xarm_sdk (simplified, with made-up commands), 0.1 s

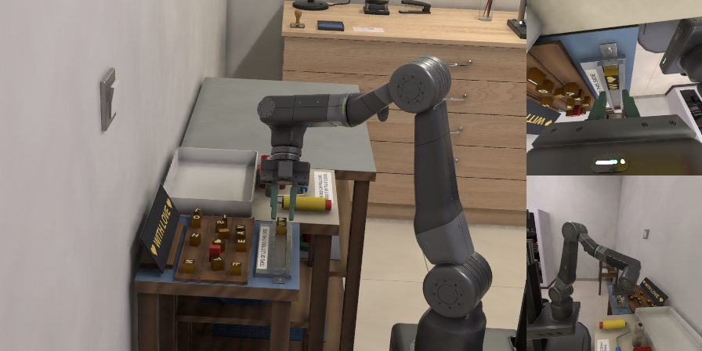R 438 -153 859, 1 58 -82, -100 1 0, 28. Base. Camera 453 1638 1711, 2 -92 -39, -100 -4 4
arm.set_servo_cartesian([438.0, -153.3, 858.6, -179.9, 35.2, -90.7])
arm.set_gripper_position(218)
base.move(0.0, 0.0, 0.0)

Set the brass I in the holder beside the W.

arm.set_servo_cartesian([442.5, -154.2, 875.0, -179.9, 35.2, -96.2])
base.move(0.0, 0.1, 0.0)
